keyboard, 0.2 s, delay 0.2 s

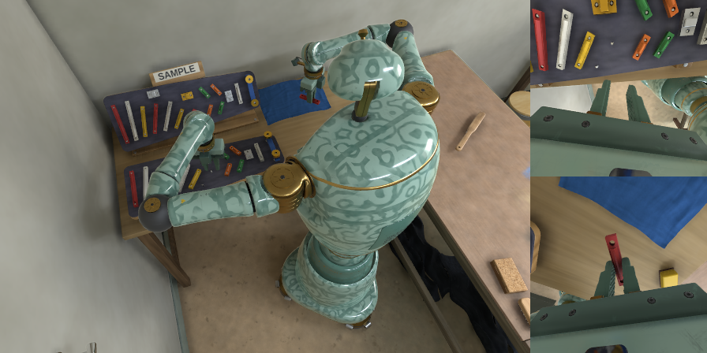R 133 973 993, 0 100 0, 51 0 86, 13. L -227 948 662, 0 100 0, 100 0 0, 27. Base. Camera 1120, -4 84 54, 100 5 0

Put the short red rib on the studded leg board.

R> a28 s6 q9 x13
